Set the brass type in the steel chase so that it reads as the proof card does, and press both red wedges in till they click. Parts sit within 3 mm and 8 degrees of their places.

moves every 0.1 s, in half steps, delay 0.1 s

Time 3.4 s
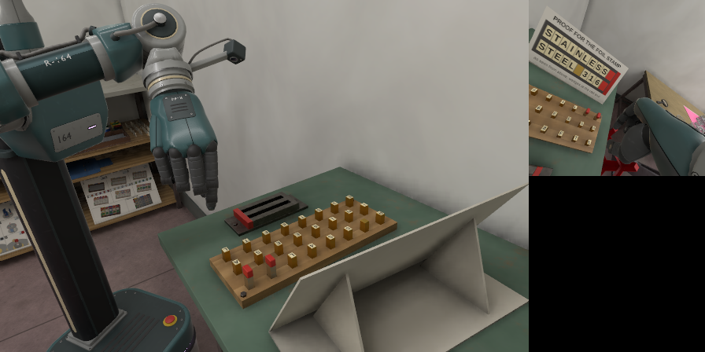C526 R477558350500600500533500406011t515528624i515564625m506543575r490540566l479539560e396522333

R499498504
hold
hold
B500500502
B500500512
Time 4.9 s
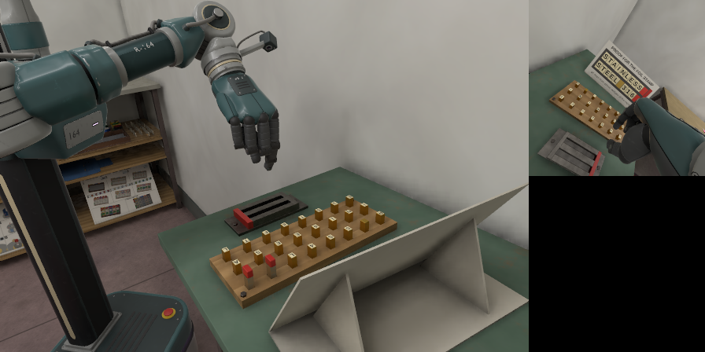C526 R495558377500600500553500415011t515528624i515564625m506543575r490540566l479539560e420522343

hold
hold
hold
R511504495
R529508486
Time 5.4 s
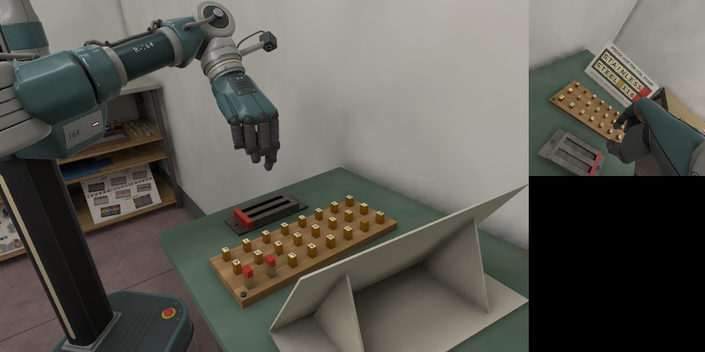C526 R495558377500600500553500415011t515528624i515564625m506543575r490540566l479539560e420522343

R554520473
R576528463
R586536459
R585540458499502498500e535514534
R579548459
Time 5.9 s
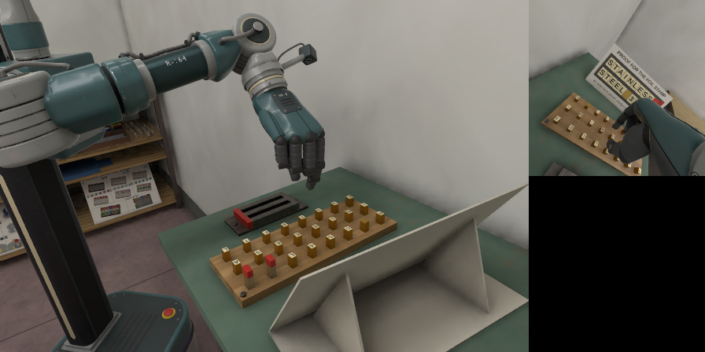C526 R513565368499600501552501415011t515528624i515564625m506543575r490540566l479539560e426525348

R570554465
R549558477
R529552486499500498500
R511542495
R503532501
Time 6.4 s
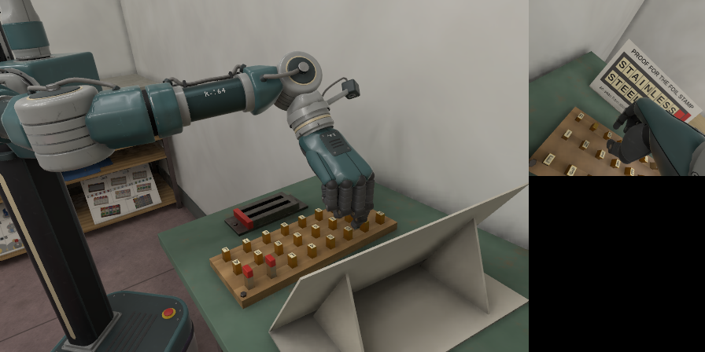C526 R527579360499600500552501414011t515528624i515564625m506543575r490540566l479539560e433531356

R499518503
R498508501
R497502502
hold
hold
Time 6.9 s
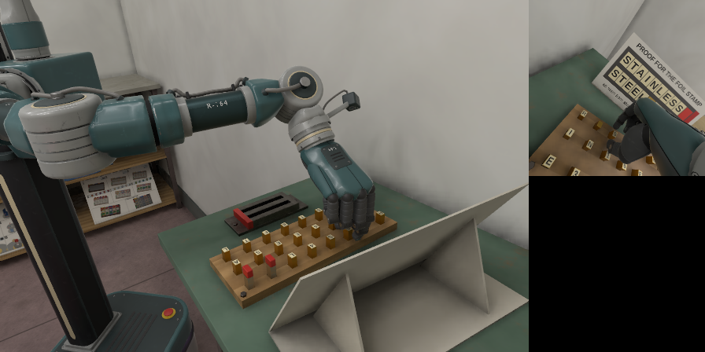C526 R527583360500600500552500414011t515528624i515564625m506543575r490540566l479539560e434534357

R499498503
Rt500502500i500498500
Rt500504500i500495500
Rt500504500
Rt500504500i500495500
Rt500503500i500495500
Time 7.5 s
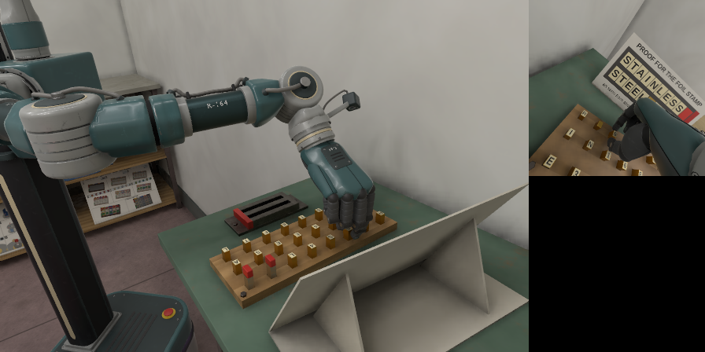C526 R527583360500600500552500414005t515532624i516560625m506543575r490540566l479539560e434534357

Rt500503500i501495500
Rt500501501i500499500
Rt501503499i501496498m500500499r500500499l500500499
Rt501505498i501494498m500500497r500500497l500500497
R497488502t501507498i501493498
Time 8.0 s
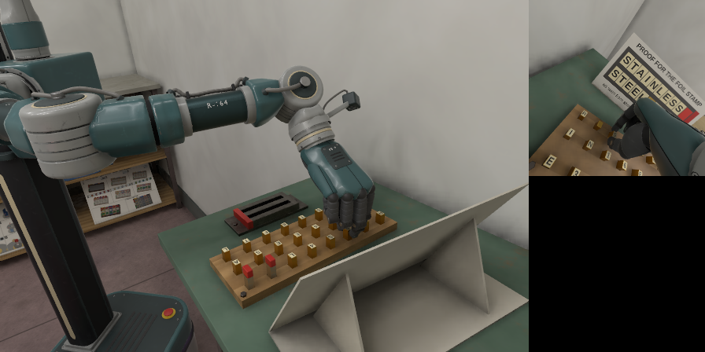C526 R527583360500600500552500414001t515534624i516557625m506544574r490540565l479539559e434534357

R496476505m500500497r500500497l501501497
R490464514m500500497r500500497
R481462525m500500497l500501498e498476497
R463468546
R447480569m500500497r500501498l500500498
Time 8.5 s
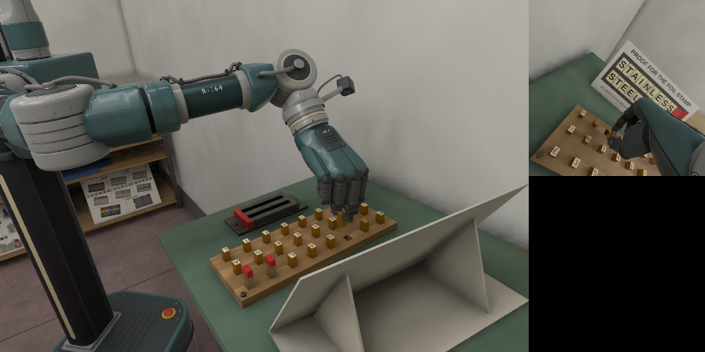C526 R525577363500600500552500414001t515534624i516556626m506544570r490540561l479540555e433530356

R440490579498500501500
R438496580
R438500580
R440502576
R457506558e503498505
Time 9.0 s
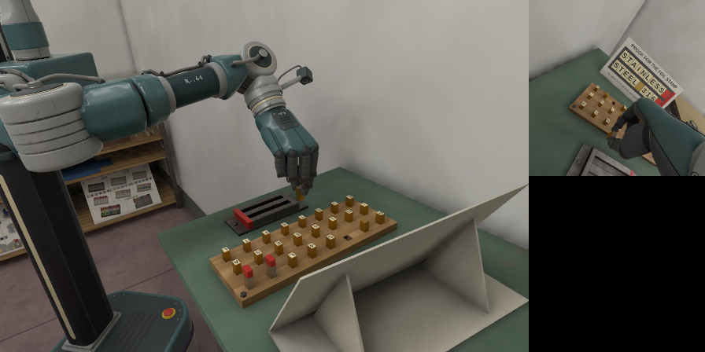C526 R509574384500600499552499414001t515534624i516556626m506544567r490541559l479540553e431530353

R474510537e503498505
R488514518e502504503
R494516506499500503500e504512502
R499512503
R499506503501500502500
